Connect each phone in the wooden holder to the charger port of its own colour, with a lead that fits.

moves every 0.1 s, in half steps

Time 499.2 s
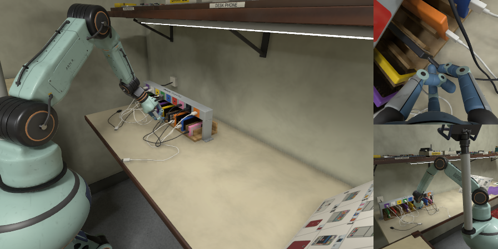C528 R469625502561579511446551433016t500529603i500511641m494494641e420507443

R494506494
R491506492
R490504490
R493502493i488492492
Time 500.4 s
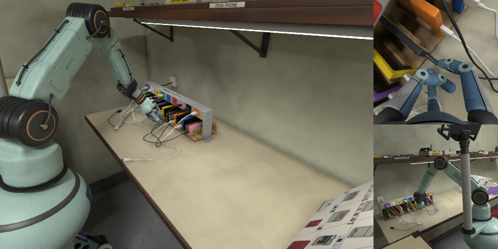C528 R467626500561578511446552434027t500529603i512507642m477499647e419506443

Ri519513504m502499499
Ri519515507m505497499
Ri513513507m504498499
Ri504509505
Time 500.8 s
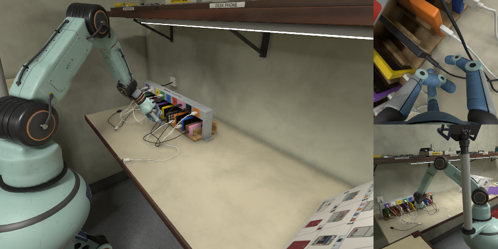C528 R467626500561578511446551434039t500529603i527519648m480498646e419506443

Ri491494500m503505500
Ri489490499m504508501
Ri491490498m503508501
Rm502505500
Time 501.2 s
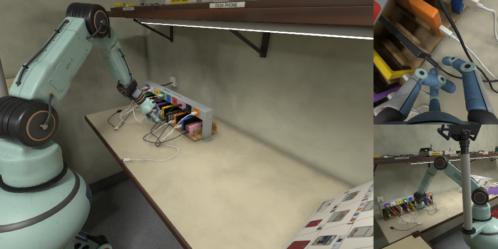C528 R467626500561578511446552434029t500529603i518512648m484505647e419506443

Rm501503500
hold
hold
Rm500501500
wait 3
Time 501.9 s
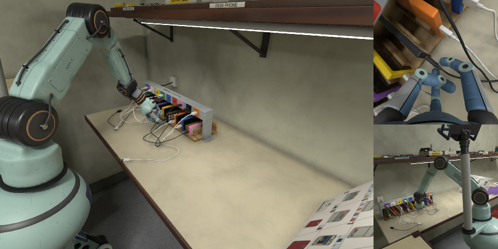C528 R467626500561578511446552434026t500529603i515509647m485508646e419506443

hold
hold
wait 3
R496494496
R493490493
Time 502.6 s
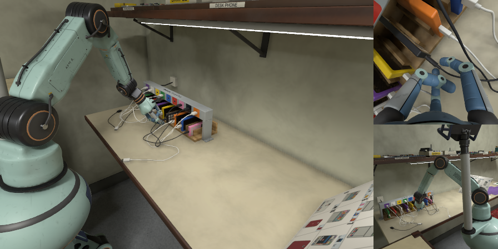C528 R466625499561578511446551434026t500529603i515509647m485508646e419505443

R493488490
R494490492
R494494494
hold
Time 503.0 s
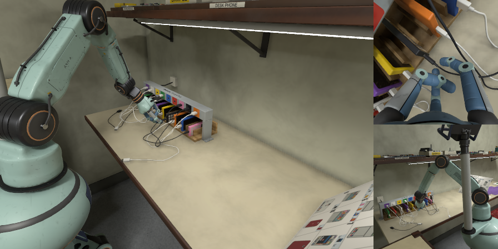C528 R465623498561578511446552434026t500529603i515509647m485508646e418503441

R500498500
hold
hold
hold
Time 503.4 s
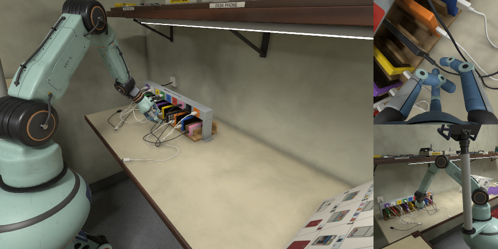C528 R465623497561578511446552434026t500529603i515509647m485508646e418503441

Ri492495500m510495499
Ri483490492m517490492
Ri484491491m515491492
hold
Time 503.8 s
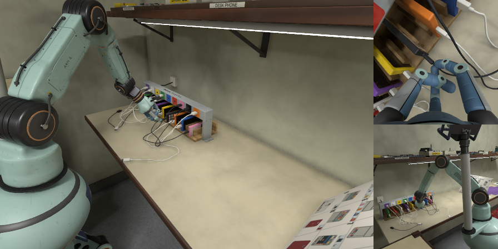C528 R465623498561578511446552434012t500529603i506501643m494500643e418503441

hold
hold
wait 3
R501506501
R503510503
